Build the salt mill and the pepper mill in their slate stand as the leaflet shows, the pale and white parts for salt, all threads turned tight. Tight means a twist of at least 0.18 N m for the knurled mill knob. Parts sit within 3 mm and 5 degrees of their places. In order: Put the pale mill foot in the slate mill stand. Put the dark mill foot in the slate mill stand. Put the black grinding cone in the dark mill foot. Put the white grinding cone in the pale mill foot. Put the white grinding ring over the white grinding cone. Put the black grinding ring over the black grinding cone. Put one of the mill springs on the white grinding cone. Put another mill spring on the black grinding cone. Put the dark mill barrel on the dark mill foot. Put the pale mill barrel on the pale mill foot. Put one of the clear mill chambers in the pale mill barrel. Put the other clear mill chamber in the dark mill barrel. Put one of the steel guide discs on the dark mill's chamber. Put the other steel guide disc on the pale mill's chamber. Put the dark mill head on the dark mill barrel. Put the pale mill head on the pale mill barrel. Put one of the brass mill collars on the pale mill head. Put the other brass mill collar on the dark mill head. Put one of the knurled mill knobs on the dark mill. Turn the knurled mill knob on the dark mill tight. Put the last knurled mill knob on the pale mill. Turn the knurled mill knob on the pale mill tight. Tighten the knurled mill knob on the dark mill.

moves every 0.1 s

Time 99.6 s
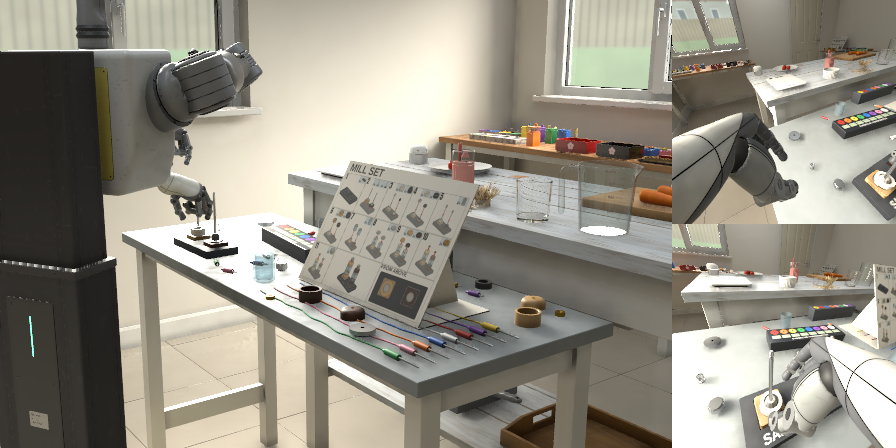C512 R405604780505587548599501488031t513518634i516584635m507547580r489543571e439508750 L384579842521588457411500455018t515473635i516425636m507453580r489457571e292532789

R496441480500504499500
R508441481500506499500
R523446482500507500500
R539455483500508500500e530453484
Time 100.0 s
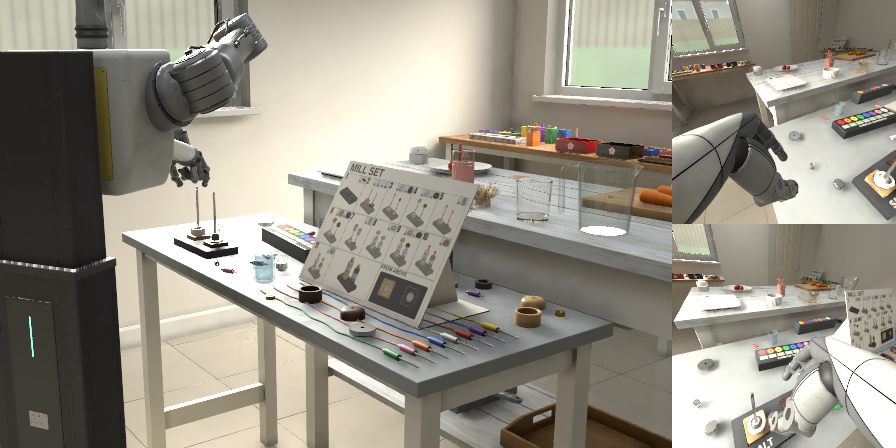C512 R407580772509587548598500481031t513518634i516584635m507547580r489543571e445491747 L384579842522588457411500455018t515473635i516425636m507453580r489457571e292532789

R553464484500508500500e538457480
R561472486499509499500e548471479
R566481488499509499500e555481477
R569488489500509500500
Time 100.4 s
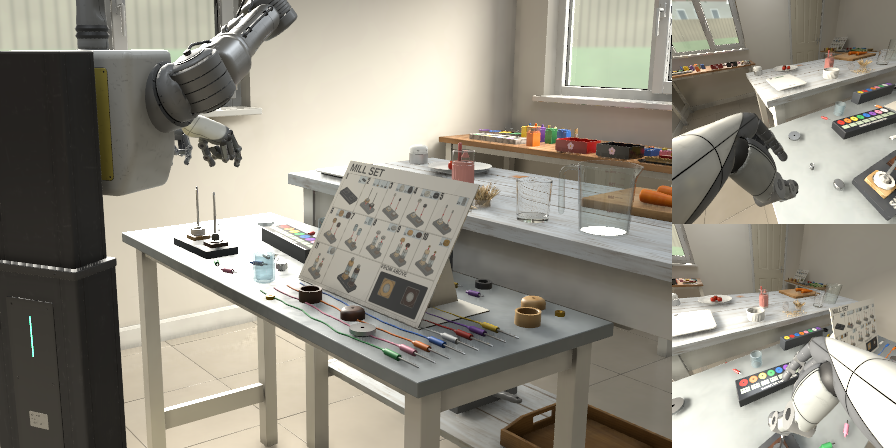C512 R432568767514587547595500470031t513518634i516584635m507547580r489543571e464477737 L384579842522588457411500455018t515473635i516425636m507453580r489457571e292532789

R569492489500508500500
R569495489499509499500
R570497489499509499500
R569499488500509499500
